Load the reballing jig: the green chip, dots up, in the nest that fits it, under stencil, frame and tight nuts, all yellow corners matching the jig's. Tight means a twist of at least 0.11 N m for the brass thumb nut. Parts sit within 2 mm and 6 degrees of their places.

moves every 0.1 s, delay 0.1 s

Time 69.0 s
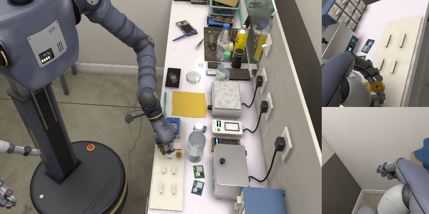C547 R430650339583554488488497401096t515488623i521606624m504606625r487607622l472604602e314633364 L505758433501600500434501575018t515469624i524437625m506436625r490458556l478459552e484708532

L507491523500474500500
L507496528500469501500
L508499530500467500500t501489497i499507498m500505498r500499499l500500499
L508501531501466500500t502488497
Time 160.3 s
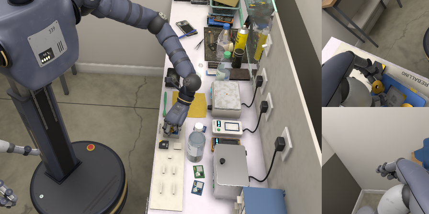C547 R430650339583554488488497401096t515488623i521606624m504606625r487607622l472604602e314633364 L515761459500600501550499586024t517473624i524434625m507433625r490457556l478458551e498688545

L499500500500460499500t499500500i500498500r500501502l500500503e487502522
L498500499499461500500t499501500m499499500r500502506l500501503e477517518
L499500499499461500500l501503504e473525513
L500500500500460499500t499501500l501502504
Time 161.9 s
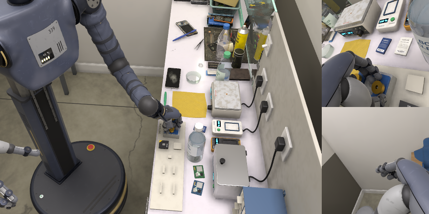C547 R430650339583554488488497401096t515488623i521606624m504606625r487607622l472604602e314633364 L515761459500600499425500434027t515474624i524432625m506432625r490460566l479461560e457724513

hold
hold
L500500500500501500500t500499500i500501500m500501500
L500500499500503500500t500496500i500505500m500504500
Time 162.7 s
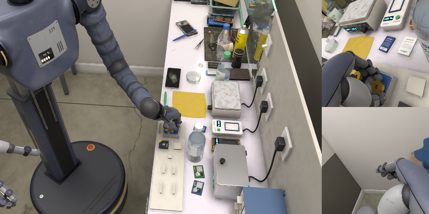C547 R430650339583554488488497401096t515488623i521606624m504606625r487607622l472604602e314633364 L515761459500600500425500434020t515471624i524436626m506436625r490460566l479461560e457724512

L500500501500539500500t502479493i498509497m500509496r500500497e512495545
L500500501500549500500t501479493i498510497m500509496r500500497l501500497
L500500501499554500500i499510497m500510496r500500497
L501500501499555500500t500484495i499509498m500509497r500500497l501500498e527472558
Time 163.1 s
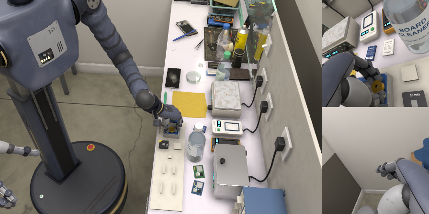C547 R430650339583554488488497401096t515488623i521606624m504606625r487607622l472604602e314633364 L514761459500600501402500481016t517468624i523438625m506437625r490460563l479461557e461722529

L500500501500555500500t499484495i499508498m500508497r500500497l500500498
L500500500500554500500t499485495i499507498r500500497l500500498
L500500500499547501500t499487496m500507497l500500498
L500500501499539501500t499492498i499503499m500504499r500499497l500499498
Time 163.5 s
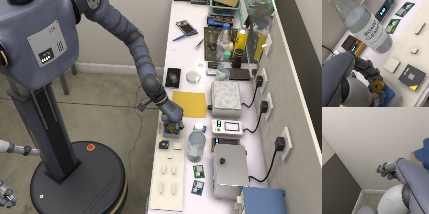C547 R430650339583554488488497401096t515488623i521606624m504606625r487607622l472604602e314633364 L514761459501600501419500558016t516469624i524438625m506437625r490460560l479461555e473709551

L500500501499535501500m500505498l500499498
L500500500499534501500i499504499l500499498
L501500500499534501500r500499499
L501500501500534500500t499491497l500499499
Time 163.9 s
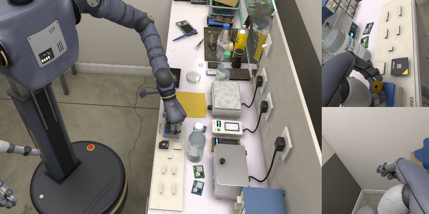C547 R430650339583554488488497401096t515488623i521606624m504606625r487607622l472604602e314633364 L514761459500600501461500592017t516469624i523438625m506437625r490459557l478459552e485696557

L501500501500534500500r500499499
L502500501500534501500t498491497r499499499
L501500500499534501500t498490497i499505498m500506498r499499499
L501500499499534500500t497488497i499506498
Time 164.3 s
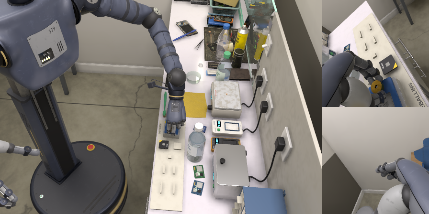C547 R430650339583554488488497401096t515488623i521606624m504606625r487607622l472604602e314633364 L514761459500600501510499599016t517469624i524438626m506437625r490458556l478458551e493689553

L501499499500535500500t497487496m500507498
L501499500500535501500t496486496i499509498
L500500500500535501500t493487496i499511497m500504498
L500500500500535500500t490488496i500511497
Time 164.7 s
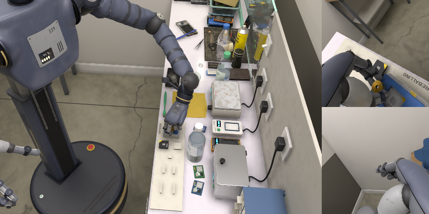C547 R430650339583554488488497401096t515488623i521606624m504606625r487607622l472604602e314633364 L515761459500600500557500582017t521469624i523434626m506439625r490457556l478458551e496691544

L500500500501535499500t488489496i501511497m500501499
L499500501501535500500t497488496m500502499
L500500502501535500500
L501500503501535500500t504492498
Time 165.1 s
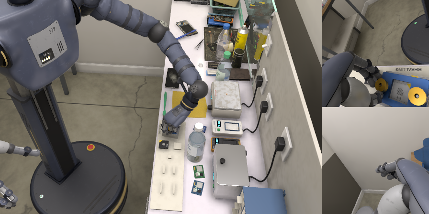C547 R430650338583554488487497401096t515488623i521606624m504606625r487607622l472604602e314633364 L514761458500600499590501544015t512465623i524431627m506441623r490457556l478458551e500691530

L501500504501535499500t502492498i499513496m500501500e507493469
L501500503501534499500i499509497m500502500e506492471
L503501503501534499500t501499500i499508498m500500501
L502500502501532499500t501501501i500505499
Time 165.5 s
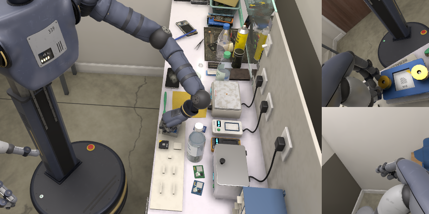C547 R430650338583554488487497401096t515488623i521606624m504606625r487607622l472604602e314633364 L514761458499600499600501494004t515459621i523437625m506443623r490457556l478458551e503689517

L503500502501520499500t500503501m500498501
L503500503501507499500t500504501i500504499m500498500r500500501
Lt499508502i501501500m500497501r500502507l501502506
L503501503
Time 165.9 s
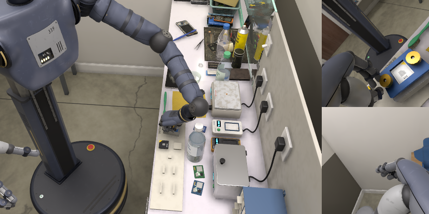C547 R430650338583554488488497401096t515488623i521606624m504606625r487607622l472604602e314633364 L514761458499600500593501464007t515462622i523438625m506441624r490457556l478458551e503688511

Lm500498501
Lr500500502
Lt500505500i501497499m500495500r500500502l500500502
Lt500506500i501494499m500494500
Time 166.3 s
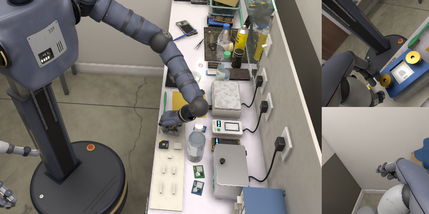C547 R430650338583554488488497401096t515488623i521606624m504606625r487607622l472604602e314633364 L514761458499600500593501464015t515468624i524437626m506439625r490459563l479460557e503688511

Li501494499m500495500r500500502l500500502
L502500502i501496500
Lr500500501
L500497499i499501500
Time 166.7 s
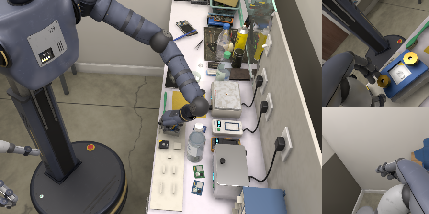C547 R430650339583554488488497401096t515488623i521606624m504606625r487607622l472604602e314633364 L515761459500600500593500464027t514473624i525431625m506433625r490459565l478461559e503688511

L500495500i499502500
L500490500
L500485500
L500483500
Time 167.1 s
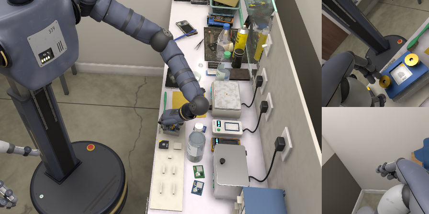C547 R430650339583554488488497401096t515488623i521606624m504606625r487607622l472604602e314633364 L515759459500600500593500464027t514474624i524432625m506432625r490459565l478461559e504687512

L500484500
L500490500
hold
hold
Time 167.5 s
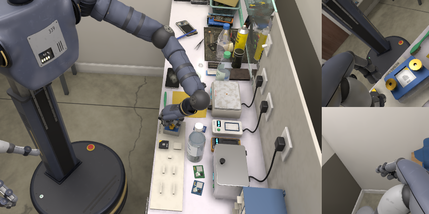C547 R430650339583554488488497401096t515488623i521606624m504606625r487607622l472604602e314633364 L515753459500600500593500464027t514474624i524432625m506432625r490459565l478461559e505685514

L500500500500492500500
L500500501500483500500
L500500502500474500500
L500500502500467500500e498502527
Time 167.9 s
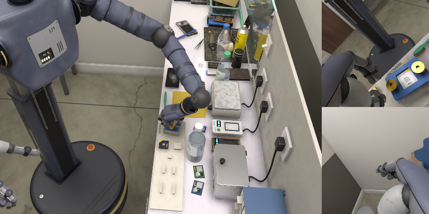C547 R430650339583554488488497401096t515488623i521606624m504606625r487607622l472604602e314633364 L515753459500600500597500476027t514474624i524432625m506432625r490459565l478461559e505686516

L500501502499463500500
L500500502499461500500
L500500503500461500500
L500500502500461500500
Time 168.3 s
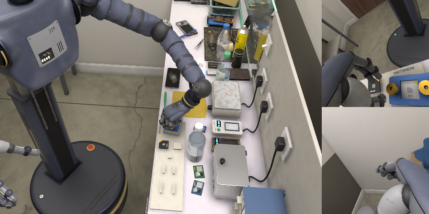C547 R430650339583554488488497401096t515488623i521606624m504606625r487607622l472604602e314633364 L515753460500600500596500529027t514474624i524432625m506432625r490459565l478461559e503687529

L500500502499461500500e491497538
L500500502499461500500
L500501502499461500500
L499501502499462500500
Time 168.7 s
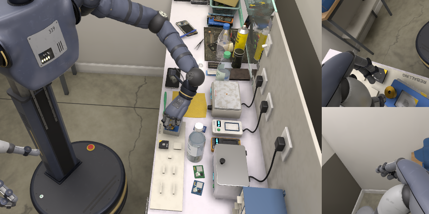C547 R430650339583554488488497401096t515488623i521606624m504606625r487607622l472604602e314633364 L515753460500600501564500577027t514474624i524432625m506432625r490459565l478461559e499687544

L499500502499462500500
L500500502499461500500
L499500502500462500500
L499500502500463500500e484509514
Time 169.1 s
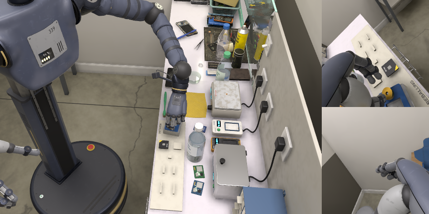C547 R430650339583554488488497401096t515488623i521606624m504606625r487607622l472604602e314633364 L515753461500600500512500599027t514474624i524432625m506432625r490459565l478461559e494684556

L500500501500462500500
L500501502500461500500
L500501501500460499500
L500501501500460499500
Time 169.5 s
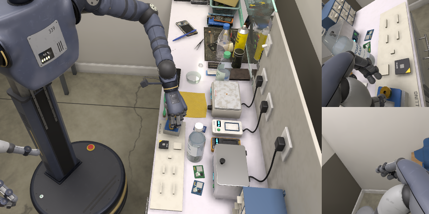C547 R430650339583554488488497401096t515488623i521606624m504606625r487607622l472604602e314633364 L515753462500600500457500591027t514474624i524432625m506432625r490459566l478461559e487690561

L500501502500461500500
L500501502501463500500
L500501502501469500500
L500501501501477500500
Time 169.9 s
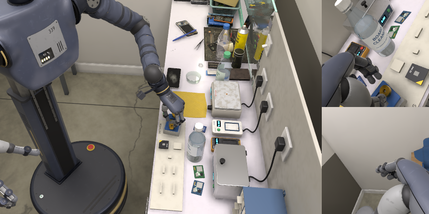C547 R430650339583554488488497401096t515488623i521606624m504606625r487607622l472604602e314633364 L515753463500600499415501553027t514474624i524432625m506432625r490459566l478461559e477703556

L500502501501487500500
L500501500501495500500
hold
hold
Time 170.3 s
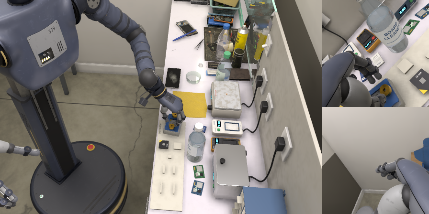C547 R430650339583554488488497401096t515488623i521606624m504606625r487607622l472604602e314633364 L515753463501600499406501533027t514474624i524432625m506432625r490459566l478461559e474708551

L500509500
L500517500
L500518501
L500514501
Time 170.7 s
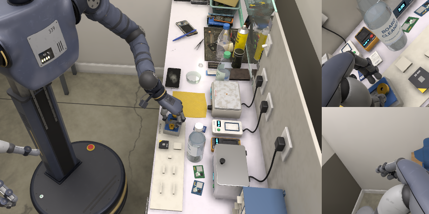C547 R430650339583554488488497401096t515488623i521606624m504606625r487607622l472604602e314633364 L515757463501600500406501533027t514474624i524432625m506432625r490459566l478461559e473709551

L499509500
hold
hold
hold
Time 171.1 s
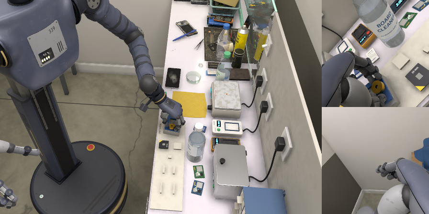C547 R430650339583554488488497401096t515488623i521606624m504606625r487607622l472604602e314633364 L515761463501600500406501533027t514474624i524432625m506432625r490459566l478461559e472710550

L501500500500501500500t501496500i500504500m500505500
L501500500500502500500
L500499500500504500500i500504500m500505500
L500499500500507500500t500501500i500499500m500501500
L500500500500516500500t501489497i499504499m500505498r500500499l501500499
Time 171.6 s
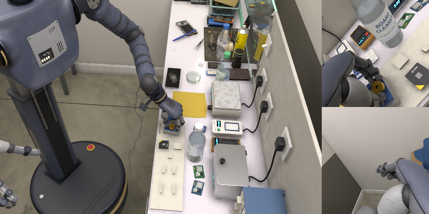C547 R430650339583554488488497401096t515488623i521606624m504606625r487607622l472604602e314633364 L515761463501600500407501538020t515471624i524436625m506436626r490459566l478461559e472709551

L500500501500522500500t502478492i498509497m500510495r500500497l501500497
L500500501500516500500t502474490i498512496m499512494
L500499500500508500500t500477492i499510497r500500497l501500497
L500499500500514501500i499511497m500512495r500500497
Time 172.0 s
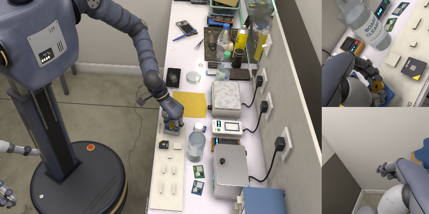C547 R430650339583554488488497401096t515488623i521606624m504606625r487607622l472604602e314633364 L514761463501600500419500558015t518468623i523438624m505438624r490459563l479460557e476704556

L501499500500526501500t498479492l500500498
L500500500500532500500t498480493i499509497m500511496r500499497l500500498
L500500500499533500500t497482494i499508497m500509496l500500498
L500500500499533501500t496484495i499507498m500508497r500499497l500499498
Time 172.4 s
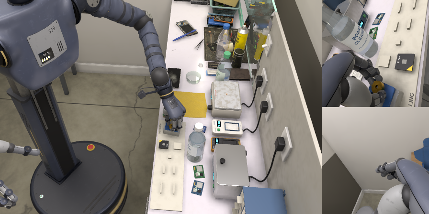C547 R430650339583554488488497401096t515488623i521606624m504606625r487607622l472604602e314633364 L515761463501600501446500584015t518468624i524438625m506438625r490459559l479460554e482696559

L500500500500531501500t496486495i499506498m500507497l500499498
L500500500500519500500t495487496i499505499r500499498
Lm500506498l500499499
Li499506498r500499499
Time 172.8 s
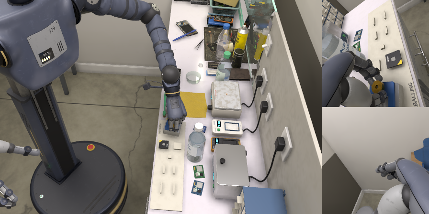C547 R430650339583554488488497401096t515488623i521606624m504606625r487607622l472604602e314633364 L515761463500600500478500597017t518469624i524437625m506438625r490458557l478459552e490687559

Lt494486496
Lt495490497i499505498m500504498
L500500500500501500500t498497499i500501500m500502499
Lt500501500i500499500m500499500
Lt500502500i500498500m500498500
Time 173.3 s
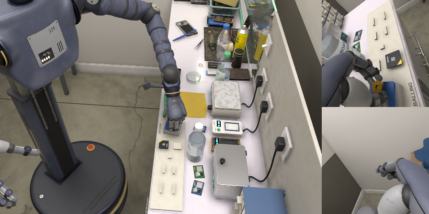C547 R430650339583554488488497401096t515488623i521606624m504606625r487607622l472604602e314633364 L515761463500600500478500598018t518470624i524436625m506438625r490457556l478459551e490687559

Lt500503500i500497500m500496500
hold
Lt500501500
Lt498501500i500499500m500498500r500502504l501502503
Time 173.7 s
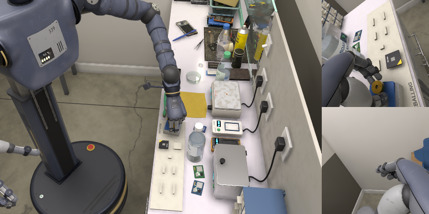C547 R430650339583554488488497401096t515488623i521606624m504606625r487607622l472604602e314633364 L515761463500600500478500598025t518473624i524433625m506434625r490457556l478459551e490687559

Lr500501504l501503503
L500497500t498501500m501499500r500501507l500501505
L500494500t498501500r500501505l500500503
L500489500r500501505l501501503
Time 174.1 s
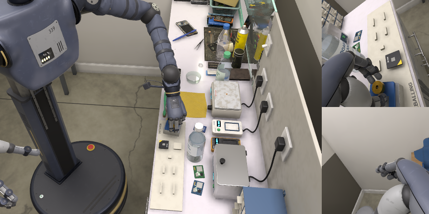C547 R430650339583554488488497401096t515488623i521606624m504606625r487607622l472604602e314633364 L515760463500600500478500598026t516474624i524433625m506432625r490459562l478461556e490687559

L500486500r500500502l500500502
L500484500r500500502l500500502
L500484500r500500501
L500490500l501500501
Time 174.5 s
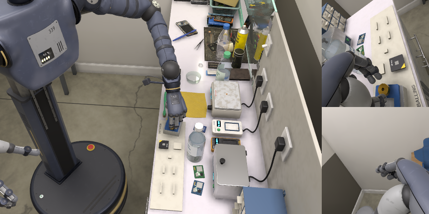C547 R430650339583554488488497401096t515488623i521606624m504606625r487607622l472604602e314633364 L515754463500600500478500598027t515474624i524433625m507432625r490460566l478461559e491684561

hold
hold
L499489501496499496500t500505500i500495500m500495500
L495479503492499491500t500513500i500487500m500487500
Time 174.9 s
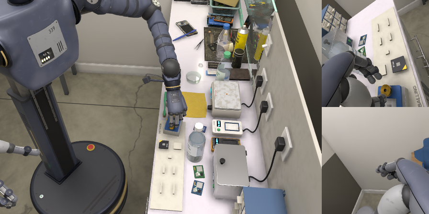C547 R430650339583554488488497401096t515488623i521606624m504606625r487607622l472604602e314633364 L515752463501600499478501598027t515474624i524432625m507432625r490460566l479461559e491683561

L485474508489498486500t500520500i500479500m500480500
L474475511486498484500t500516500i500484500m500484500
L469478511486499484500
L470483511488499485500
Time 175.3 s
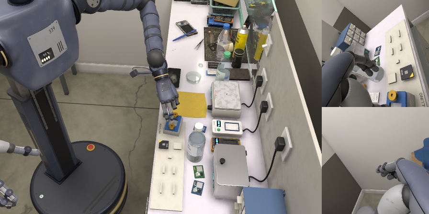C547 R430650339583554488488497401096t515488623i521606624m504606625r487607622l472604602e314633364 L508741466522596482478522595067t515494624i524412625m507412625r490460566l479461559e484679572

L472487510489498486500e467503523
L474490509490499488500e463508520
L476490508490499489500e454515518
L483494508493498491500e459513513
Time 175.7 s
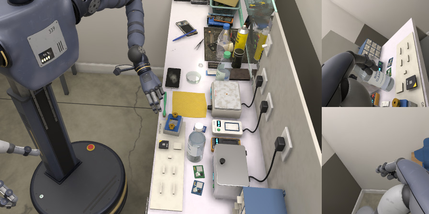C547 R430650339583554488488497401096t515488623i521606624m504606625r487607622l472604602e314633364 L497735469540586468483541590070t515496624i524411625m507411625r490460566l479461559e470680582

L492497505e478506506
hold
L501501500
hold
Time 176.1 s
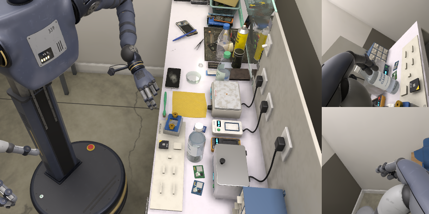C547 R430650339583554488488497401096t515488623i521606624m504606625r487607622l472604602e314633364 L494733470546582465484546588070t515496624i524411625m507411625r490460566l479461559e459683585

hold
hold
hold
hold
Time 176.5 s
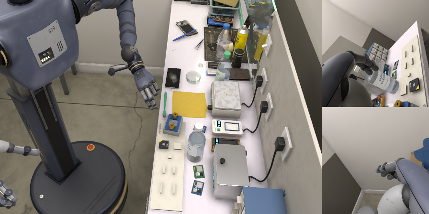C547 R430650339583554488488497401096t515488623i521606624m504606625r487607622l472604602e314633364 L494733471546582465484546588070t515496624i524411625m507411625r490460566l479461559e459683585

hold
hold
hold
hold
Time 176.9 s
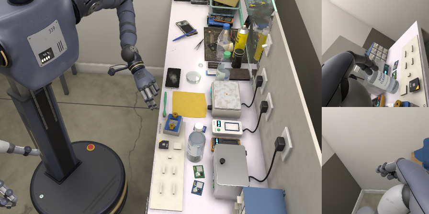C547 R430650339583554488488497401096t515488623i521606624m504606625r487607622l472604602e314633364 L494734471545582465484546588070t515496624i524411625m507411625r490460566l479461559e459683585

hold
hold
hold
hold
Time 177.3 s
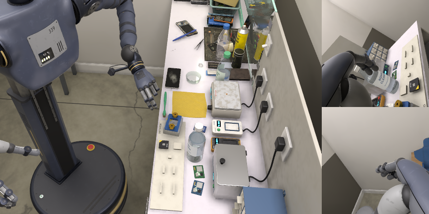C547 R430650339583554488488497401096t515488623i521606624m504606625r487607622l472604602e314633364 L494734470545582465484546588070t515496624i524411625m507411625r490460566l479461559e459683585

hold
hold
hold
hold
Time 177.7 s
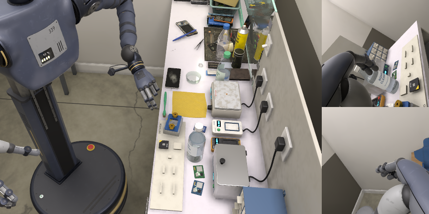C547 R430650339583554488488497401096t515488623i521606624m504606625r487607622l472604602e314633364 L494734471545582465484546588070t515496624i524411625m507411625r490460566l479461559e459683585

done
